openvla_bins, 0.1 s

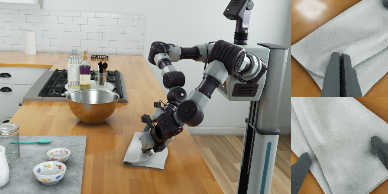R 38 181 1502, -46 81 -36, -80 -21 56, 104. L -5 205 1331, -38 51 77, 86 -10 49, 4. Camera 1510, 5 -96 -27

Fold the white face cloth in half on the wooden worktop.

124 126 136 128 128 128 254 124 126 135 128 128 128 0
